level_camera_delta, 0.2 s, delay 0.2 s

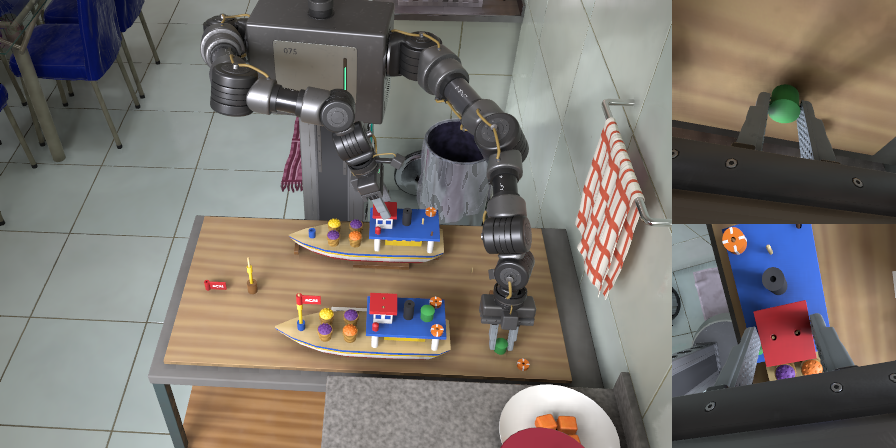R 106 1156 1245, 39 92 -3, -7 0 -100, 51. L 354 1292 938, -2 98 -21, 100 0 -6, 28. Base. Camera 1328, -1 70 72, 100 1 0

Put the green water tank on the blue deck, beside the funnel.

R500503500500500500490 L500500500500500500472 B500500500
